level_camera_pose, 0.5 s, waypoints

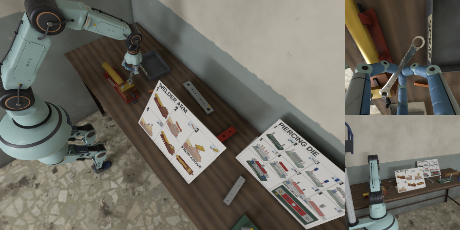R -180 837 750, -10 99 1, 99 10 -10, 7, tips 0 -19 133, 6 4 133, -7 5 133. Base. Camera 930, 5 88 48, 100 -6 0
R455709437490599501599510490007t500500500i500500500m500500500 B500500500

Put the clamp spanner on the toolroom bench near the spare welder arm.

R455709435489599501599511490000t500505497i495497496m505496496
